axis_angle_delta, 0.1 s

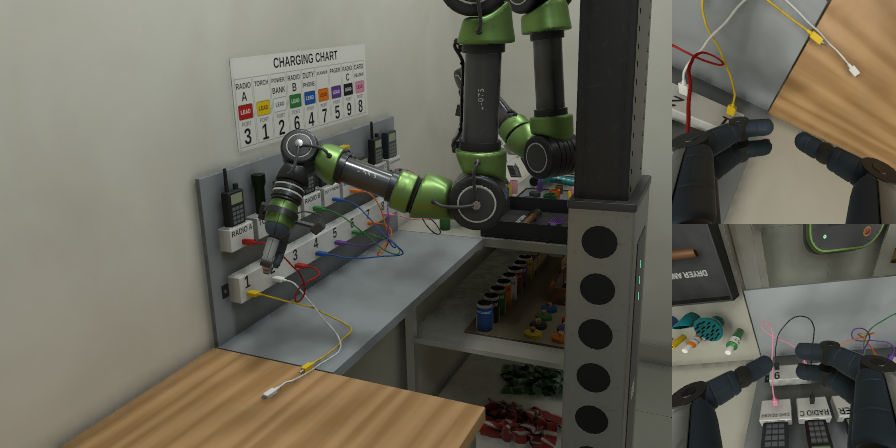R 334 -435 281, 23 0 -97, 1 100 0, 21, tips 0 -19 130, 12 19 130, -12 18 130. L 450 377 200, 34 3 -94, -37 93 -10, 21, tips 0 19 129, 12 -18 130, -12 -19 131. Base. Camera -310 1416 646, 48 -83 -27, -87 -49 -6

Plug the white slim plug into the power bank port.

right position: 0.0 0.0 0.0; gripper: 2.1; thumb: 0.0 0.0 0.0; index: 0.0 0.0 0.0; middle: 0.0 0.0 0.0
left position: -2.4 4.5 -4.1; rotation: -0.02 0.23 0.97 22.1; gripper: 2.1; thumb: 0.0 0.0 0.0; index: 0.0 0.0 0.0; middle: 0.0 0.0 0.0
base: 0.0 0.0 0.0
